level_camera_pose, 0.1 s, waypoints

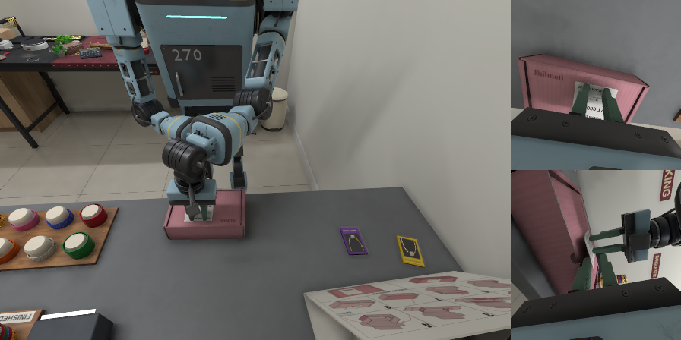R -147 529 462, 4 9 -100, 2 -100 -9, 18. L -139 536 370, 0 100 -1, -100 0 -3, 24. Base. Camera 1374, 2 69 72, 100 -3 0
R463632365504509400502400491018 L465634342500600499400500497024 B500500500

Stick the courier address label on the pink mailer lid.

R463632374504509400502400491040 L465637343499600500400499496024
